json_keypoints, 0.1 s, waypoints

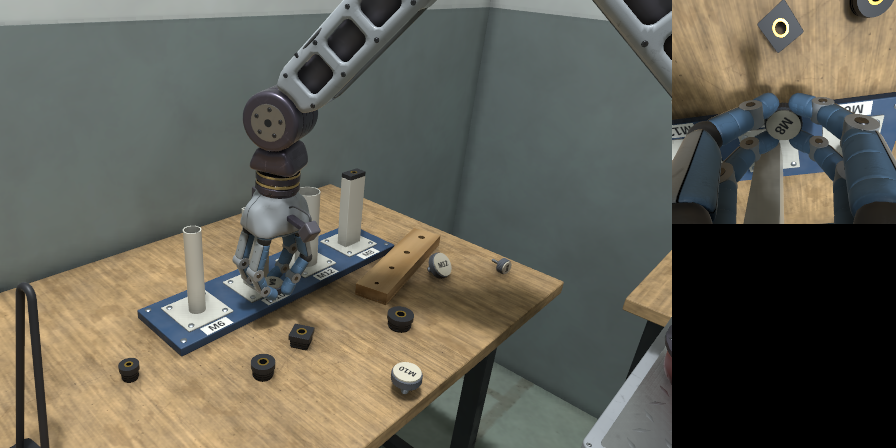R 845 244 824, 4 2 -100, 11 99 2, 7, tips 19 -11 145, 18 12 145, -18 12 145, -18 -13 146. Base. Camera 318 695 1261, 60 -67 -44, -72 -69 6
{"arm": {"points": [839.8, 241.8, 944.2, 843.3, 230.4, 824.1, 846.4, 257.5, 824.7], "thumb": [19.3, -11.3, 145.3], "index": [18.4, 12.0, 145.5], "middle": [-18.4, 12.1, 145.2], "ring": [-18.4, -12.7, 145.9]}, "base": [0.0, 0.0, 0.000]}

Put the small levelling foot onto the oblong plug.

{"arm": {"points": [818.4, 216.6, 987.9, 840.9, 214.5, 869.6, 839.0, 234.4, 870.6], "thumb": [18.3, -0.6, 140.9], "index": [18.4, -6.0, 137.1], "middle": [-18.4, -5.0, 137.0], "ring": [-18.4, 6.3, 137.1]}, "base": [-0.2, 0.1, 0.000]}
